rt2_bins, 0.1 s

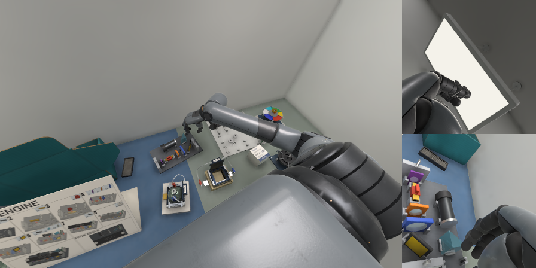R 535 -236 965, 5 -5 -100, 63 78 -1, 32, tips 17 22 124, 26 71 125, 6 71 125, -13 40 67. L 369 299 1713, 26 -60 76, -39 -78 -48, 96, tips 17 13 122, 29 -106 123, 6 -107 125, -18 -107 121. Base. Head -30 54. Camera 114 -36 1576, 51 -29 -81, -50 -87 0

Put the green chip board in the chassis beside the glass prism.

0 119 111 127 122 123 139 170 128 128 128 128 128 128 128 128 128 128 128 128 128 128 128 128 128 128 0 128 128 128 128 128 128 128 128 128 128 128 128 128 128 128 128 128
